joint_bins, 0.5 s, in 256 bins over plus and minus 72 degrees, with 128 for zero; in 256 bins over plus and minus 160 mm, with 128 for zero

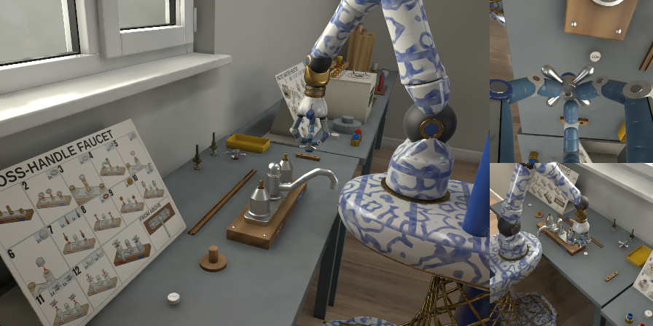R joints -4 19 -38 125 18 41 -25, 372 -182 136, 1 -1 -100, 93 -37 1, 18, tips 0 -21 132, 13 7 132, -13 7 131. Torso joints 478. Base. Camera 127 1008 556, 33 -86 -38, -93 -37 5

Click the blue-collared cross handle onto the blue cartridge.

115 117 142 123 113 138 110 5 128 128 128 128 128 128 128 128 128 128 128 128 128
